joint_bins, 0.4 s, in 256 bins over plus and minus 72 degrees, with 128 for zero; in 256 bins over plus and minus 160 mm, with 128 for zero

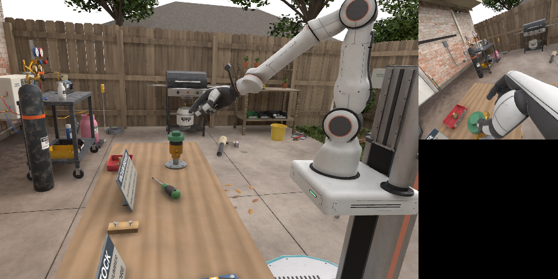R joints 39 -4 134 -38 -13 103, 570 -303 251, 74 19 -64, 24 -97 0, 37, tips 21 26 177, 22 107 178, 9 61 105, -14 57 94, -30 55 85. Torso joints 492. Camera 614 845 460, -10 -95 -28, -100 9 4

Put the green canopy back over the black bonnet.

129 127 128 122 128 134 69 128 128 128 128 128 128 128 128 128 128 128 128 128 128 128 128
